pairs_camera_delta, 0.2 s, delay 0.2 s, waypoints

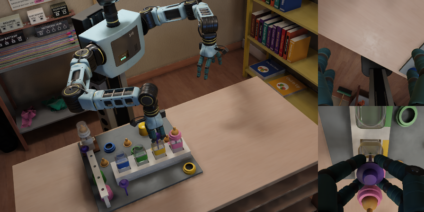R -12 125 1322, 12 75 65, -37 -57 73, 10, tips 19 -14 129, 19 12 130, -19 13 130, -19 -15 130. L 234 -174 1491, 11 76 64, -60 57 -56, 112, tips 19 66 131, 19 -66 131, -19 -66 131, -19 66 131. Base. Camera 1107, -11 -76 -64

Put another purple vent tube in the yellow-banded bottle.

R: position x=+1 y=+8 z=+7 rotation rx=-0.5 ry=-0.4 rz=+0.6 grip=+7 thumb thumb_x=+0 thumb_y=-5 thumb_z=+0 index index_x=+0 index_y=+5 index_z=+0 middle middle_x=+0 middle_y=+5 middle_z=+0 ring ring_x=+0 ring_y=-4 ring_z=+0 | L: position x=+0 y=+0 z=+0 rotation rx=-0.1 ry=+0.0 rz=+0.0 | base forward=+0 left=+0 turn_left=+0.0
